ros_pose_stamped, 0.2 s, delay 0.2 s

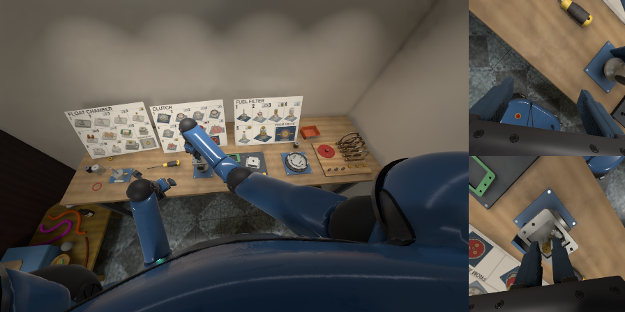R 584 79 159, 1 0 -100, -80 60 0, 19. L 418 250 174, 37 4 -93, 40 -91 13, 94. Base. Camera 98 -14 864, 53 -11 -84, -21 -98 0
right_pose: {position: {x: 0.5835, y: 0.0790, z: 0.1587}, orientation: {x: -0.448, y: 0.894, z: -0.001, w: 0.002}}
right_gripper: {position: 0.0188}
left_pose: {position: {x: 0.4179, y: 0.2499, z: 0.1740}, orientation: {x: 0.958, y: 0.215, z: 0.188, w: 0.023}}
left_gripper: {position: 0.0940}
base: {forward: 0.0000, left: 0.0000, turn_left: 0.000}

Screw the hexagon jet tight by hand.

right_pose: {position: {x: 0.5840, y: 0.0790, z: 0.1590}, orientation: {x: -0.780, y: 0.626, z: -0.002, w: 0.000}}
left_pose: {position: {x: 0.4179, y: 0.2498, z: 0.1741}, orientation: {x: 0.958, y: 0.215, z: 0.189, w: 0.023}}
base: {forward: 0.0002, left: 0.0001, turn_left: 0.000}
